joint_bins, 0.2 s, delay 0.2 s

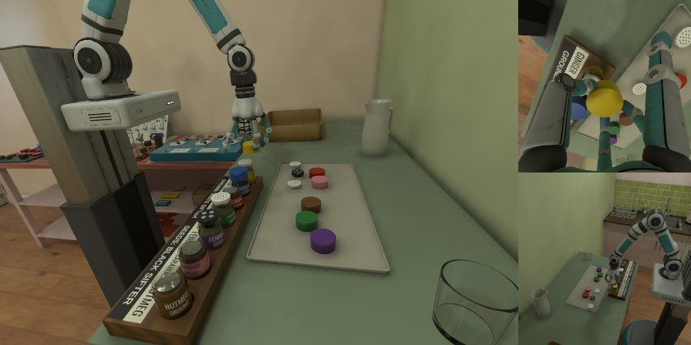R joints -5 25 126 1 28 27, 473 38 169, 0 1 -100, 92 -39 0, 52, tips 0 -32 146, 98 -32 141, 20 28 146, -20 29 146, -99 -32 140. Torso joints 871. Base. Camera 646 -690 390, -19 90 -40, 98 17 -9

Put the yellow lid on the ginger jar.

129 131 130 127 123 128 60 128 129 128 128 128 128 128 128 128 128 128 128 128 128 128 128 128 128 128
